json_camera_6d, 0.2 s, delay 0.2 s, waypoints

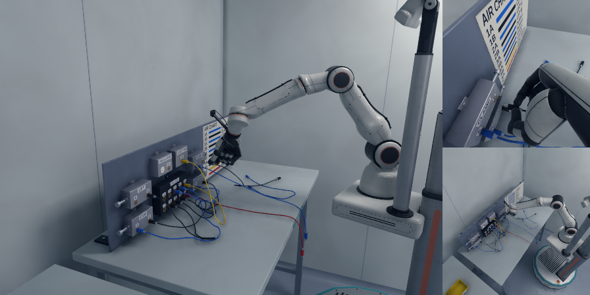R -41 81 1550, -57 80 16, 37 7 93, 0, tips 22 51 155, 26 78 157, 9 64 88, -14 61 79, -31 59 72. Base. Camera 1471, 1 -97 -26
{"arm": {"position": [-0.041, 0.081, 1.550], "rotation": [-0.732, -0.590, 0.341, 0.371, 0.075, 0.926], "gripper": 0.000, "thumb": [0.022, 0.051, 0.155], "index": [0.026, 0.078, 0.157], "middle": [0.009, 0.064, 0.088], "ring": [-0.014, 0.061, 0.079], "little": [-0.031, 0.059, 0.072]}, "base": [0.000, 0.000, 0.000]}

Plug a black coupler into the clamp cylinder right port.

{"arm": {"position": [-0.053, 0.080, 1.559], "rotation": [-0.711, -0.562, 0.422, 0.457, 0.086, 0.885], "gripper": 0.000, "thumb": [0.022, 0.061, 0.151], "index": [0.028, 0.067, 0.151], "middle": [0.009, 0.064, 0.089], "ring": [-0.014, 0.062, 0.078], "little": [-0.031, 0.060, 0.072]}, "base": [0.000, -0.001, 0.000]}
